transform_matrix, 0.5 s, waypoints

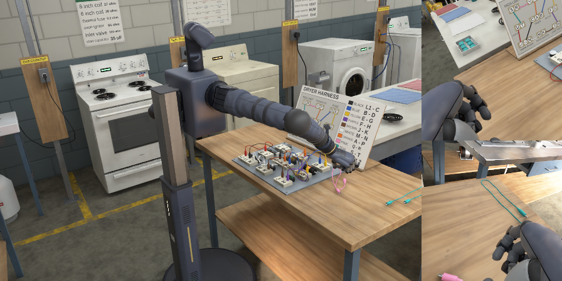R 509 -449 82, 28 21 -94, 59 -81 0, 14, tips 18 26 106, 17 68 108, 6 43 74, -10 40 66, -21 39 59. L 321 433 272, -6 -34 -94, -98 18 0, 14, tips 17 -27 106, 17 -67 108, 7 -44 74, -10 -40 67, -21 -39 59. Base. Camera -650 -1454 865, 42 82 -38, 87 -48 -8
right matrix: 0.758 0.590 0.279 0.509 0.552 -0.808 0.209 -0.449 0.349 -0.004 -0.937 0.082; gripper: 0.014; thumb: 0.018 0.026 0.106; index: 0.017 0.068 0.108; middle: 0.006 0.043 0.074; ring: -0.010 0.040 0.066; little: -0.021 0.039 0.059
left matrix: -0.165 -0.985 -0.058 0.321 -0.923 0.175 -0.342 0.433 0.347 -0.003 -0.938 0.272; gripper: 0.014; thumb: 0.017 -0.027 0.106; index: 0.017 -0.067 0.108; middle: 0.007 -0.044 0.074; ring: -0.010 -0.040 0.067; little: -0.021 -0.039 0.059
base: 0.000 0.000 0.000

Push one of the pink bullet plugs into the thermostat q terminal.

right matrix: 0.613 0.700 0.367 0.521 0.598 -0.714 0.363 -0.447 0.516 -0.003 -0.856 0.031; thumb: 0.018 0.027 0.106; index: 0.017 0.067 0.108; middle: 0.006 0.044 0.074
left matrix: -0.165 -0.985 -0.059 0.321 -0.923 0.175 -0.341 0.433 0.346 -0.002 -0.938 0.271; little: -0.021 -0.039 0.060
